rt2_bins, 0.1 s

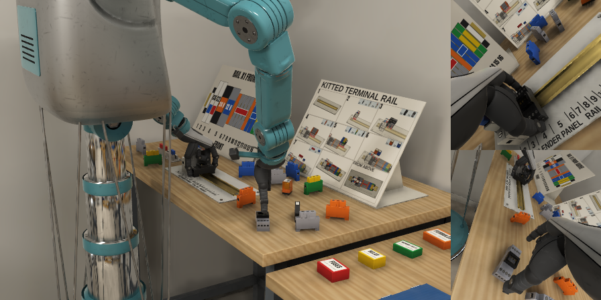R 272 -317 887, 0 0 -100, 52 86 0, 61, tips 15 -5 124, 15 98 125, 6 44 74. L 324 97 839, 1 2 -100, -100 1 -1, 43, tips 18 -9 124, 13 -88 123, 6 -45 63. Base. Camera -498 -1468 1402, 48 83 -27, 87 -50 0

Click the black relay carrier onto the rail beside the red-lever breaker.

0 128 128 128 128 128 128 93 128 128 128 128 128 128 128 128 128 128 128 128 128 128 128 180 128 128 128 128 128 128 128 128 128 128 128 128
